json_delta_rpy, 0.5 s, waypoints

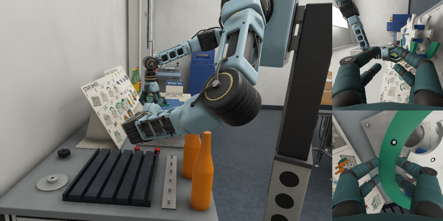R 547 -66 105, -2 -3 -100, -99 -14 3, 24, tips 19 -19 129, 19 21 130, -19 21 130, -19 -20 130. L 352 168 189, 25 -97 3, 1 -3 -100, 24, tips 19 20 131, 19 -20 131, -19 -20 131, -19 20 131. Base. Camera -78 879 426, 47 -83 -29, -86 -50 4

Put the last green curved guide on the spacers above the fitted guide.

{"right": {"position": {"x": 0.4, "y": -0.2, "z": -14.9}, "rotation": {"roll": 0.1, "pitch": -0.1, "yaw": 0.1}, "grip": 0.08, "thumb": {"thumb_x": 0.4, "thumb_y": 21.9, "thumb_z": -9.9}, "index": {"index_x": 0.0, "index_y": -35.5, "index_z": -19.8}, "middle": {"middle_x": 0.0, "middle_y": -36.2, "middle_z": -20.6}, "ring": {"ring_x": 0.0, "ring_y": 35.0, "ring_z": -19.6}}, "left": {"position": {"x": 0.1, "y": 0.1, "z": -0.1}, "grip": 0.21, "thumb": {"thumb_x": 0.0, "thumb_y": 0.2, "thumb_z": 0.1}, "index": {"index_x": 0.0, "index_y": -0.7, "index_z": -0.6}, "middle": {"middle_x": 0.0, "middle_y": -0.1, "middle_z": -0.2}, "ring": {"ring_x": 0.0, "ring_y": -0.3, "ring_z": 0.0}}}
